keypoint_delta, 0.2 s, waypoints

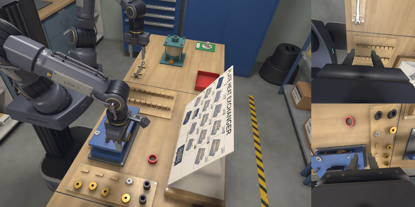R -95 618 465, -1 100 1, -24 0 -97, 31. L -69 553 954, 0 100 0, 97 0 -24, 50. Base. Camera 756, 3 67 74, 100 -4 0

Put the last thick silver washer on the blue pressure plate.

R519507449501501499501501499 B500500500
